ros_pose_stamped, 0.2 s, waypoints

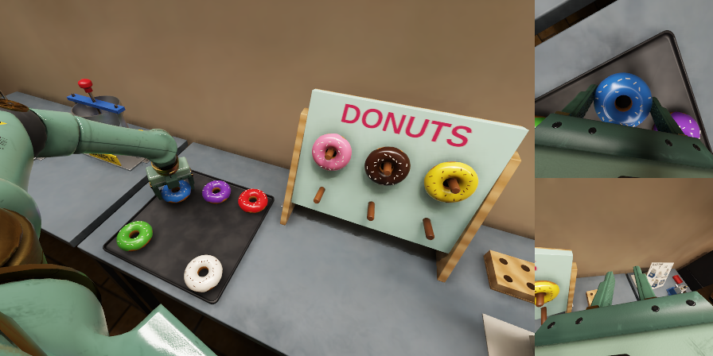R 570 -183 483, 83 -44 -35, -11 -73 68, 34. L 411 600 31, 10 19 -98, 88 -48 0, 90. Base. Head 35 44. Camera 122 47 613, 59 41 -69, 57 -82 0
right_pose: {position: {x: 0.5696, y: -0.1829, z: 0.4826}, orientation: {x: 0.811, y: 0.128, z: 0.455, w: 0.345}}
right_gripper: {position: 0.0339}
left_pose: {position: {x: 0.4109, y: 0.5996, z: 0.0312}, orientation: {x: -0.856, y: -0.506, z: -0.093, w: 0.053}}
left_gripper: {position: 0.0900}
base: {forward: 0.0000, left: 0.0000, turn_left: 0.000}
head: {pan: 0.605, tilt: 0.763}

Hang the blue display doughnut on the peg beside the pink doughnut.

right_pose: {position: {x: 0.5691, y: -0.1832, z: 0.4828}, orientation: {x: 0.811, y: 0.128, z: 0.455, w: 0.345}}
left_pose: {position: {x: 0.4141, y: 0.5824, z: 0.0576}, orientation: {x: -0.862, y: -0.489, z: -0.124, w: 0.056}}
left_gripper: {position: 0.0821}
head: {pan: 0.602, tilt: 0.763}
